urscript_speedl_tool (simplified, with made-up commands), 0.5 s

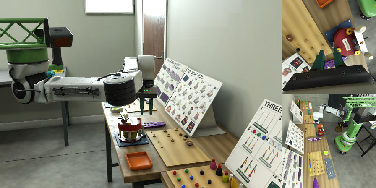R 22 420 1182, -1 100 0, -100 -1 9, 30. Base. Camera 564, 0 27 96, 100 1 0

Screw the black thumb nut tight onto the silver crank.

speedl(in_tool([-0.033, -0.241, 0.100, 0.01, 0.00, 0.83]), a=5)
rq_move(173)
set_base([0.000, 0.000, 0.000])
